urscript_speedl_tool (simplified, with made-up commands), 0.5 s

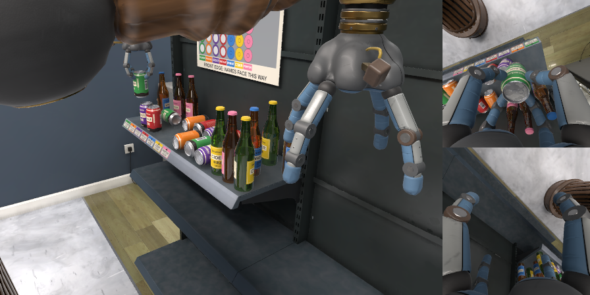R 189 203 468, 0 100 0, -57 0 82, 195, tips 0 -110 179, 109 0 179, 0 109 179, -109 0 179. L -371 266 1513, 0 100 -1, -86 1 51, 59, tips 0 39 177, 40 0 177, 0 -40 177, -39 0 177. Base. Camera 502, 0 38 92, 100 -1 0

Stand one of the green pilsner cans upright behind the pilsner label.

right: speedl(in_tool([0.000, 0.001, -0.001, 0.00, 0.00, 0.00]), a=5)
right: rq_move(0)
right: set_thumb([0.000, 0.000, 0.000])
right: set_index([0.000, 0.000, 0.000])
right: set_middle([0.000, 0.000, 0.000])
right: set_ring([0.000, 0.000, 0.000])
left: speedl(in_tool([-0.075, 0.159, 0.183, 0.01, 0.00, -0.50]), a=5)
left: rq_move(197)
left: set_thumb([0.000, 0.002, 0.001])
left: set_index([0.002, -0.001, 0.001])
left: set_middle([-0.002, 0.000, 0.000])
left: set_ring([0.000, 0.000, 0.000])
set_base([0.000, 0.000, 0.000])
